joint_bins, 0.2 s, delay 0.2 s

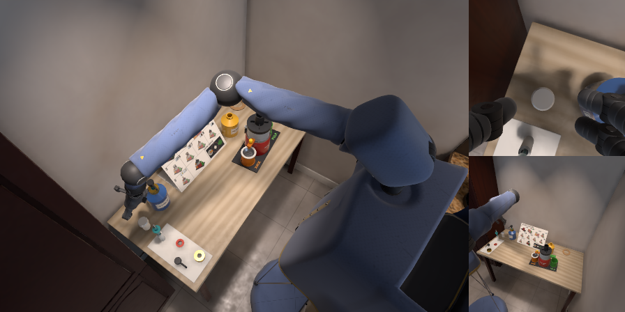R joints 95 -15 -117 73 -55 -5 -115, 784 380 255, 29 15 -94, 42 -91 -2, 59, tips 0 -42 176, 15 40 178, -15 40 178. Torso joints 901. Base. Camera 102 435 1418, 39 -40 -83, -72 -69 0

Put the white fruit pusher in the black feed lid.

115 124 122 114 133 125 121 100 128 128 128 128 128 128 128 128 128 127 128 128 128
